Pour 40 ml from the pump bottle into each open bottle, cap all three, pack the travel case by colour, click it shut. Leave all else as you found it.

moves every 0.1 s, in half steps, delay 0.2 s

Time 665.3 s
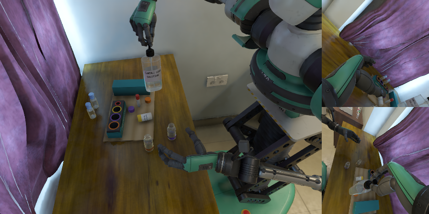C546 R487601429499600500472500404008t515532625i525553626m507558625r490543556l478542551e546586506 L506639351442499581581499558091t515506624i521400625m504400625r488399622l472400605e637653318

R516498407500424500500e403514423
R516496407500424500500e410510415
R516498407500424500500t504521493
R516498407500424500500
R516498407500424500500
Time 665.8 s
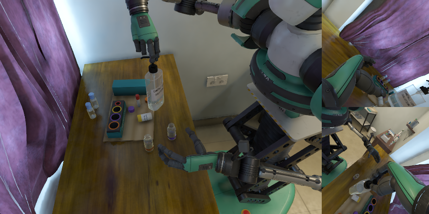C546 R491601404499600500543500410008t515532625i525553626m507558625r490543556l478542551e520590484 L506639351442499581581499558091t515506624i521400625m504400625r488399622l472400605e637653318

R516498407500424500500
R516498407500424500500e460468377
R516498407500424500500e474438383
R514496411499426502500e488426380
R513498416499430502500e502440382
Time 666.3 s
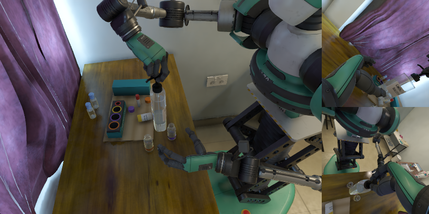C546 R494601381500600500589500455008t516533625i525553626m507557625r490543556l478542551e508588457 L506639351441499581581499559091t515506624i521400625m504400625r488399622l472400605e637653318

R512498433499444502500e509452399
R508498455500460500500e517454432
R504496478500480500500e514466466
hold
R499498502
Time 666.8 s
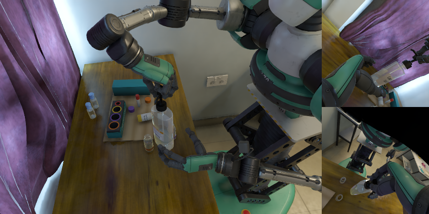C546 R498601363500600500600500506008t516533625i525553626m507557625r490543556l478542551e509571428 L506639351442499581581499558091t515506624i521400625m504400625r488399622l472400605e637654318

hold
hold
hold
hold
hold
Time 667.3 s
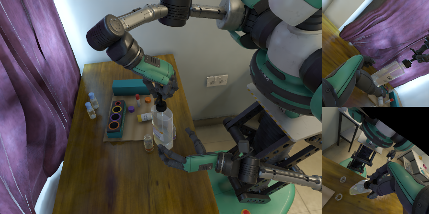C546 R497601363500600500600500506008t516533625i525553626m507557625r490543556l478542551e509571428 L506639351442499581581499558091t515506624i521400625m504400625r488399622l472400605e637653318

hold
hold
hold
hold
hold
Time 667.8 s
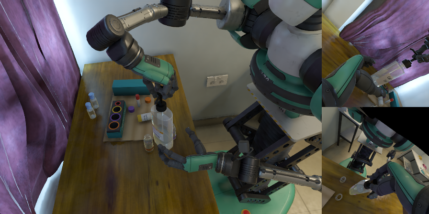C546 R497601363500600500600500506008t516533625i525553626m507557625r490543556l478542551e509571428 L506639351442499581581499558091t515506624i521400625m504400625r488399622l472400605e637653318

hold
hold
hold
hold
L486496519499498502500t500494500i500505500m500505500r500505500l500503501
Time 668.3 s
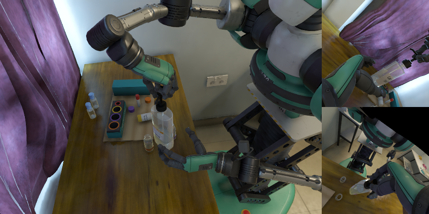C546 R497601363500600500600500506008t516533625i525553626m507557625r490543556l478542551e509571428 L506639351442499581581499558091t515506624i521400625m504400625r488399622l472400605e637653318

L471494538499494504500
L459494549499494504500t500494500i500505500m500505500r500505500l500501501
L453496556499496502500t500494500i500504500m500505500r500505500l500501501
L453496557t500494500i500505500m500505500r500505500l501506503
L458498555498498499500t500494500m500505500r500505500l500501501
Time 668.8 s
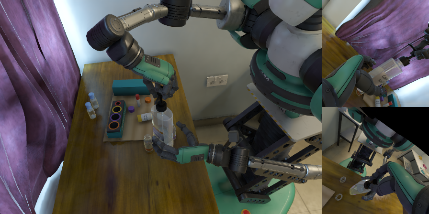C546 R497601363500600500600500506008t516533625i525553626m507557625r490543556l478542551e509571428 L499638359439498579579502561079t515500624i521406625m504405625r488405621l472402606e631657329

L467498545t500494500i500504500m500505500r500505500l500504501e465504542
L476498533t500495500i500505500m500505500r500505500l500505502e474502518
L487498517t500495500m500505500r500505500l500504501e486502506
Lt499500500i500505500m500505500r500505500l500498499
Li500505500m500505500r500505500
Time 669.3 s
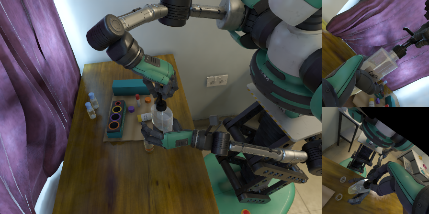C546 R497601363500600500600500506008t516533625i525553626m507557625r490543556l478542551e509571428 L489637371438499579579502562061t515490624i521414625m504414625r488413621l473411609e620659344

Lt500502500i500505500m500505500r500505500
Li500505500m500505500r500505500
Li500505500m500505500r500505500
Li500505500m500505500r500505500
Li500505500m500505500r500505500
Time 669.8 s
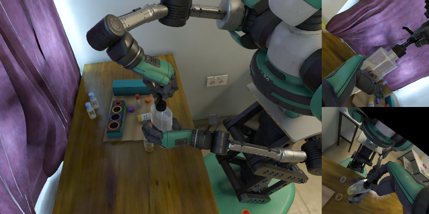C546 R497601363500600500600500506008t516533625i525553626m507557625r490543556l478542551e509571428 L489637371438499579578502562055t515492624i521421625m504422625r488421621l473412609e620660344

Li500505500m500505500r500505500
Li500505500m500505500r500505500
Li500505500m500505500r500505500
Li500505500m500505500r500505500
Li500505500m500505500r500505500
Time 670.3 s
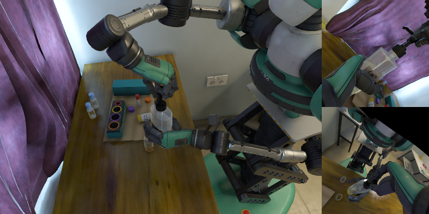C546 R497601363500600500600500506008t516533625i525553626m507557625r490543556l478542551e509571428 L489637371438499579578502562047t515492624i521429626m504429625r488429622l473411609e620660344

Li500505500m500505500r500505500
Li500506500m500505500r500505500
Li500506500m500505500r500505500
Li500506500m500505500r500505500
Li500506500m500505500r499505500
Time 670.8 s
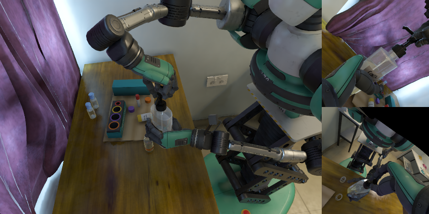C546 R497601363500600500600500506008t516533625i525553626m507557625r490543556l478542551e509571428 L489637371438499579578502562039t515492624i521437626m504437625r488436622l473411609e620660344

Li500501500m500505500r499505500
Lm500505500r500505500
R500500500t502516495i497492497m499491496 Lm500505500r500505500
Rt501505499i499497499m500497499 Lm500505500r500505500
Rt500499500i500501500m500501500 Lt500492500i500504499m500501499r500505500l500498500
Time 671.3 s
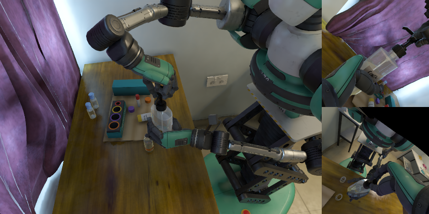C546 R497601363500600500600500506008t516533625i525554626m507557625r490543556l478542551e509571428 L489637371438499579578502562035t515492624i521440626m504444626r488443622l473411609e620659344

Rt500499500i500501500m500501500 Lt500482498i500509497m500502498l500499500
Rt500499500i500502500m500502500 Lt501473496i500513495m500503497r501504498
Rt500498500i500502500m500502500 Lt502476495i499512495m500504497r501505498l500501500
Rt500495499i500508499m500506499r500499501l500499501 Lt501482496i499512496m500505498r501506497
Rt499491499i499516499m500511499r500499502l500498504 Lt501485497i499514496m500506499
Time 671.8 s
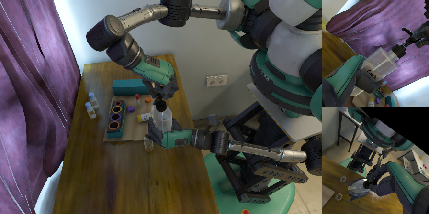C546 R497601363500600500600500506013t517530625i525556626m506560626r490543556l478542551e509571428 L489637371438499579578502562013t515475623i521446624m504449623r488448621l472410609e620660344

Rt499487499i500518499m500515499r500498506l500499503 Lt501485497l500502500
Rt499485500i499517500m500516500r500499504l501498503
Rt499491500r500497504l501499504 Lt502483496i498515494m500502499
Rr500498503l501499504
Rr500499503l500501503 Li499514494l500501500
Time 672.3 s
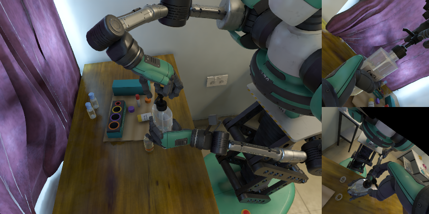C546 R497601363500600500600500506048t515515624i525577625m506578625r490541561l478539555e509571428 L489637371438499579578502562011t515476623i521446625m504454623r488450621l472413609e620660343

Rl500500502
Rt500501500r500500502 Lr500502499l500501500
Rr500501502
hold
Lt503483496i499513495m501502499l500501500
